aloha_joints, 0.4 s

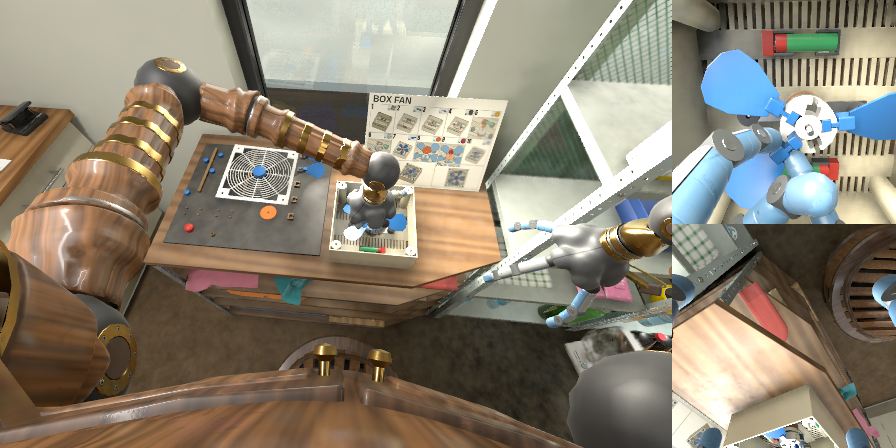R joints -69 -55 90 144 73 -109 -75, 366 -420 213, 9 15 -99, -25 96 12, 195, tips 0 -110 179, 109 0 179, 0 109 179, -109 0 179. L joints 18 84 -113 112 68 -73 -125, 531 -45 79, 11 2 -99, 70 -72 6, 106, tips 0 151 152, 16 0 181, 0 26 114, -15 0 181. Torso joints 415. Base. Head 6 60. Camera 101 3 822, 49 5 -87, 10 -100 0
[0.309, 1.459, -1.981, 1.958, 1.184, -1.279, -2.185, 0.54, 0.000, 0.151, 0.152, 0.016, 0.000, 0.181, 0.000, 0.026, 0.114, -0.015, 0.000, 0.181, -1.209, -0.960, 1.570, 2.512, 1.271, -1.903, -1.304, 1.00, 0.000, -0.110, 0.179, 0.109, 0.000, 0.179, 0.000, 0.109, 0.179, -0.109, 0.000, 0.179, 0.415, 0.000, 0.000, 0.000, 0.098, 1.050]

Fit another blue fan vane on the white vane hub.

[0.325, 1.439, -2.000, 1.967, 1.128, -1.250, -2.169, 0.54, 0.000, 0.151, 0.152, 0.009, -0.001, 0.178, 0.000, 0.026, 0.114, -0.009, 0.000, 0.178, -1.209, -0.960, 1.569, 2.512, 1.271, -1.903, -1.304, 1.00, 0.000, -0.110, 0.179, 0.109, 0.000, 0.179, 0.000, 0.109, 0.179, -0.109, 0.000, 0.179, 0.415, 0.000, 0.000, 0.000, 0.096, 1.050]
